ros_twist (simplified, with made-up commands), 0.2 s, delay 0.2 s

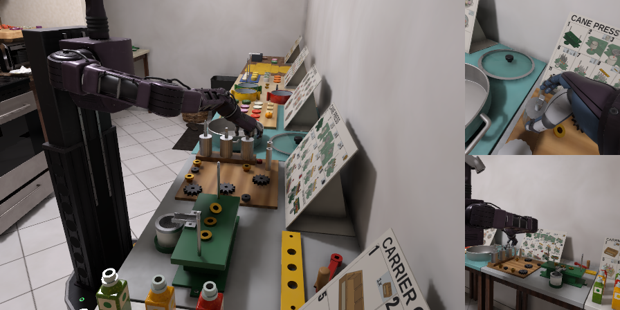R 483 237 947, -12 40 -91, 96 27 0, 67, tips 13 -1 104, 20 79 105, 6 79 105, -8 34 55, -18 33 50. Base. Camera 874 -845 1408, -35 83 -43, 92 39 2

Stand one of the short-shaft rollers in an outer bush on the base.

twist: {linear: {x: 0.000, y: 0.003, z: -0.047}, angular: {x: 0.04, y: -0.03, z: 0.00}}
gripper: {position: 0.067}
thumb: {thumb_x: 0.000, thumb_y: 0.000, thumb_z: 0.000}
index: {index_x: 0.000, index_y: 0.000, index_z: 0.000}
middle: {middle_x: 0.000, middle_y: 0.000, middle_z: 0.000}
ring: {ring_x: 0.000, ring_y: 0.000, ring_z: 0.000}
little: {little_x: 0.000, little_y: 0.000, little_z: 0.000}
cmd_vel: {linear: {x: 0.000, y: 0.000}, angular: {z: 0.00}}
